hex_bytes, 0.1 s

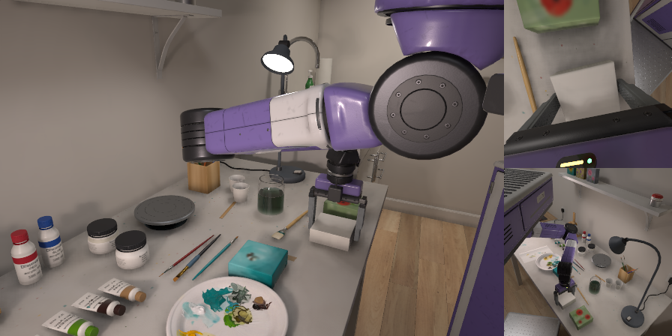R 223 459 769, 0 100 0, 89 0 -45, 110. Camera 481, 0 35 94, 100 -1 0

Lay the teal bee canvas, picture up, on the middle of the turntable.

7FE8017B4800800800000
